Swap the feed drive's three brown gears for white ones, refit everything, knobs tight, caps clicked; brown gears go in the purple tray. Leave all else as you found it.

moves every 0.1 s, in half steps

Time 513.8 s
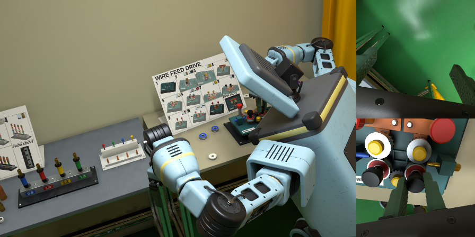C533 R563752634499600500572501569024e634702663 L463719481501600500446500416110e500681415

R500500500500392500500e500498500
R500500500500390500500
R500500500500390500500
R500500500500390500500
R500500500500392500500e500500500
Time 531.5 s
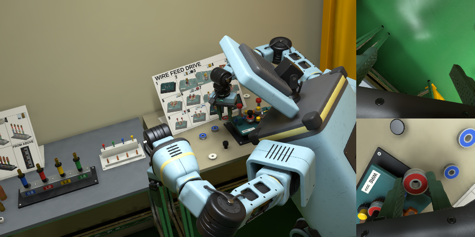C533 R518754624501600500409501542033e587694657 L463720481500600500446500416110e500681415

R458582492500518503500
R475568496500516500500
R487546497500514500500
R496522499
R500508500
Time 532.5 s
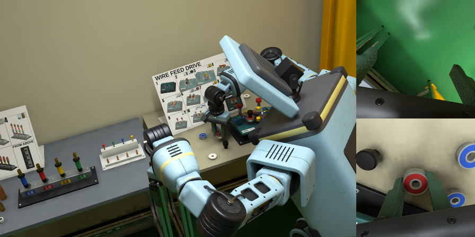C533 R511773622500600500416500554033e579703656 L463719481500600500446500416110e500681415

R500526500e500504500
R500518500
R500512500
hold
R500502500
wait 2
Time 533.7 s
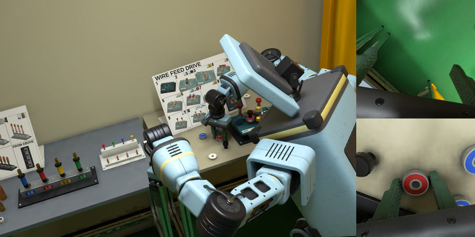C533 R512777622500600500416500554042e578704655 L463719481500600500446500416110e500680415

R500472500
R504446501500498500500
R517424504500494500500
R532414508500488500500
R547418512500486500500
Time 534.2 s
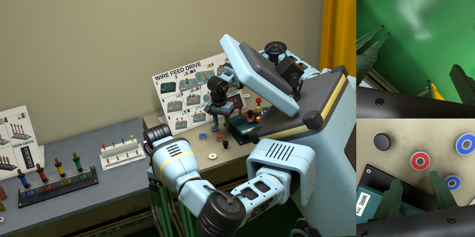C533 R516759623500600500412500548042e584697657 L463720481500600500446500416110e500680415

R562426516500486500500e563464517
R573436518498484499500
R582446519498482499500
R588456522500482500500
R592468523501482498500
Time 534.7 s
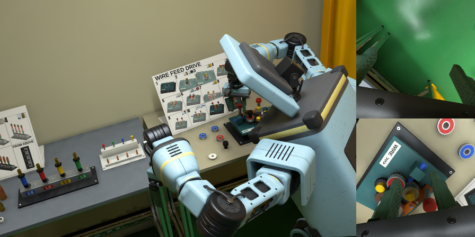C533 R538744629499600500406499534042e605692662 L463720481501600500446500416110e500680415

R595480522500482497500
R595496522498484499500
R591510521498484499500
R575518519500486497500
R551520513501488498500
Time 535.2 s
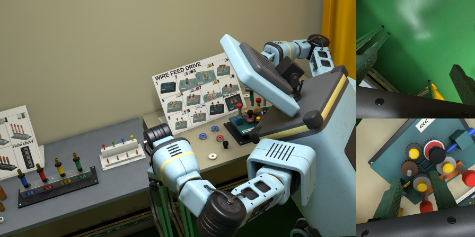C533 R560745634499600500402499520042e630698663 L463719481500600500446500416110e500680415

R528516507500492500500
R510508503
hold
hold
hold
R500526500e503500500
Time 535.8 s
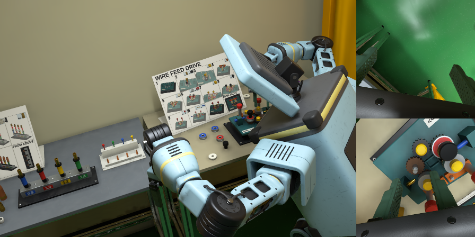C533 R563746634499600500402499517042e634700663 L463719481500600500446500416110e500680415

R501550498501500498500
R501560498
R500560500
R500546500
R500528500
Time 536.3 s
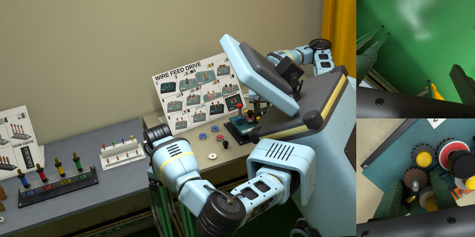C533 R563761634500600500402500517042e634703663 L463720481500600500446500416110e500680415

R500512500
hold
hold
R500500500500500500460
R500500500500500500460
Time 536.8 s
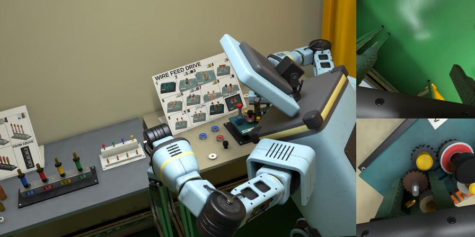C533 R563762634500600501402500517034e634704663 L463719481500600500446500416110e500680415

R500500500500500500461
hold
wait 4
R500476500
R500452500
R500432500500502500500
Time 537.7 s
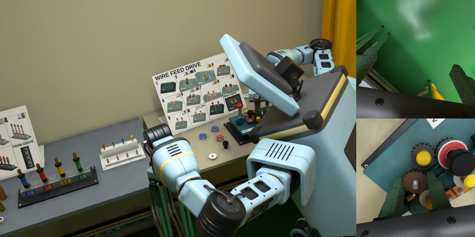C533 R563757634500600500402500517033e634703663 L463719481500600500446500416110e500680415

R502426507498508499500
R511442534498528499500
R524466566500550500500
R535484587500568500500
R539494598501578498500
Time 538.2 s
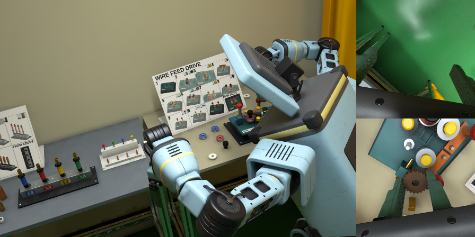C533 R568744647500600499413500550033e642703661 L463720481501600500446500416110e500680415

R540504604501586498500
R539510605503594500500
R540514604503600500500
R540516604503602500500
R538522602501604498500
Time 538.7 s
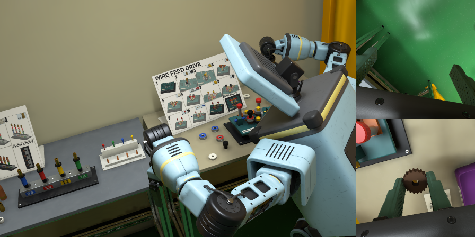C533 R579747674500600499484501599033e652707657 L463719481500600500446500416110e500680415

R537526601501602498500
R538530600503600500500
R538534600503596500500
R536540596503588500500
R532544587503580500500
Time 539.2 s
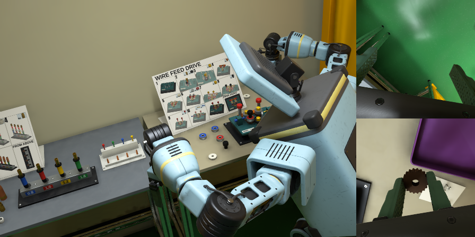C533 R590755701500600499568501573033e652709657 L463719481500600500446500416110e500680415

R525538568503570500500e485494506 Le500502500
R515528545503558500500
R507514526503536500500
hold
hold
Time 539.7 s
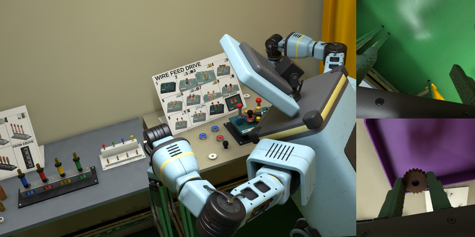C533 R594761712500600500592500539033e650708659 L463719481500600500446500416110e500680415

R498500499500500500500
hold
R498502499
R500514497
R499528494500502500500
R499540494
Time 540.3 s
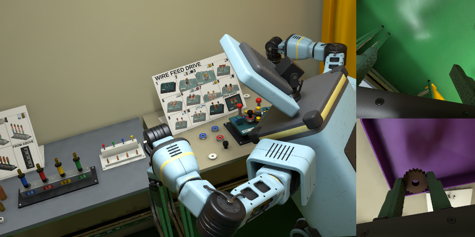C533 R593765711500600500593500538033e650709658 L463719481500600500446500416110e500680415

R498544496
R498546499
R500544500
R500534500
R500520500500500500514
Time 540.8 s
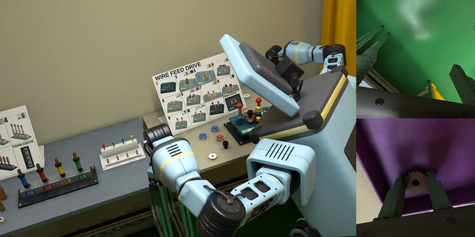C533 R593776710500600500593500538033e649710659 L463719481500600500446500416110e500680415

R500508500500500500509
hold
R500502500
hold
hold
R500478500
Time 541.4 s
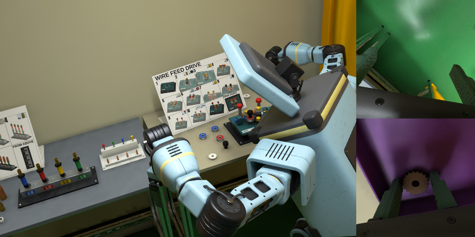C533 R593776710500600500593500538042e649710659 L463720481500600500446500416110e500680415

R497454500500502500500
R487446500500516500500
R473452499497536500500
R444468496496562499500
R418484496494584498500e433480523
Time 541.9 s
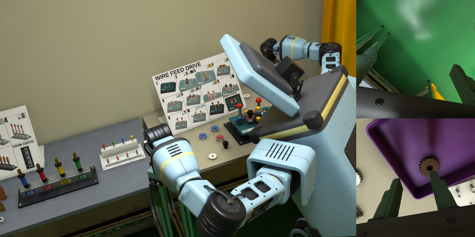C533 R585765710500600498600500504042e645708660 L463719481500600500446500416110e500680415

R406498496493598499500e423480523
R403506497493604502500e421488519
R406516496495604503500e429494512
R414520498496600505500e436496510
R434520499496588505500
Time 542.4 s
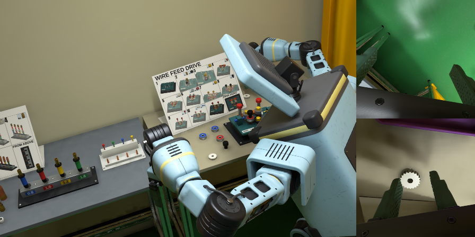C533 R560768709494600495562500422042e625705665 L463720481500600500446500416110e500680415

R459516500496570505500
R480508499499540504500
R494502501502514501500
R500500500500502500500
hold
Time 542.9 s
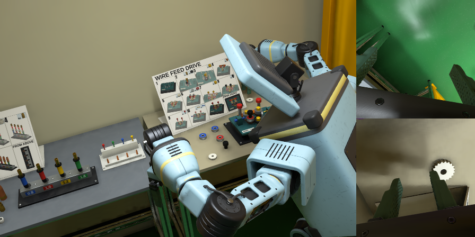C533 R556770709490599496540500408042e622705665 L463719481500600500446500416110e500680415

hold
hold
R506498487500508500500
R508496471500518500500
R512498456499524502500
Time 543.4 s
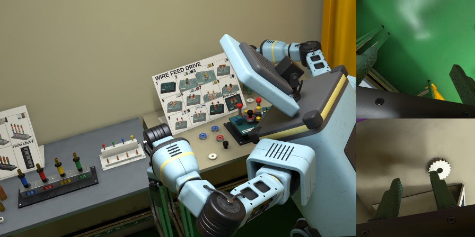C533 R557769705490599497532500405042e625705665 L463719481500600500446500416110e500680415

R514500447499526502500
R513502454500524503500
R509506469499520502500
R504506485499512502500
R501502496500504500500
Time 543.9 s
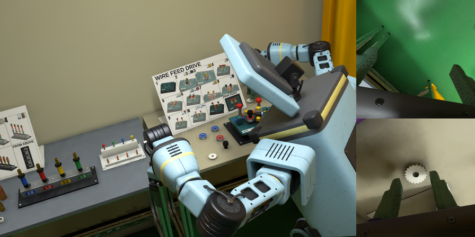C533 R559770697488599499515501401042e634706663 L463719481501600500446500416110e500680415

hold
hold
R497518500
R494534501
R496534499
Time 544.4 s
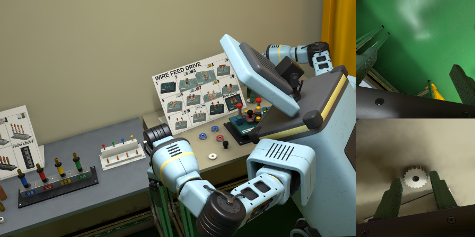C533 R559775697488599499515501401042e633707663 L463720481500600500446500416110e500680415

R497522500
R500510500
hold
R500500500500500500460
R500500500500500500460
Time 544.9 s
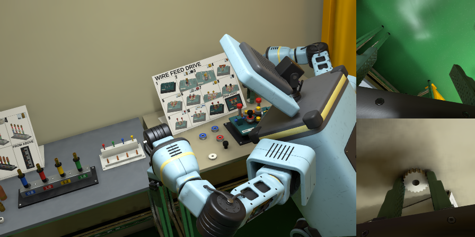C533 R559777696488599499516501401034e633708664 L463719481500600500446500416110e500680415

R500500500500500500465
hold
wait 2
R500480500
R504456495500496500500
R513436477500482500500
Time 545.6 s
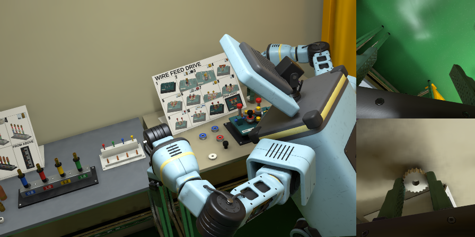C533 R559771696488599499518501402034e634707663 L463720481501600500446500416110e500680415

R523428455498470499500
R528424436498462499500
R530426424498454499500
R526432416500448500500
R521440409498446499500
